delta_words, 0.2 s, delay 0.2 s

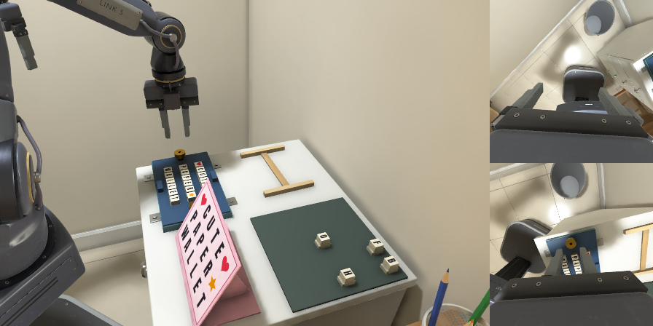R -159 410 705, 0 100 0, 99 0 16, 33. L -532 268 793, 0 100 0, 89 0 -46, 110. Base. Camera 1226, 0 58 82, 100 1 0

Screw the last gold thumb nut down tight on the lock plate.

R up 83 away 1 tipaway 0 L right 0 tipaway 0 B500500500
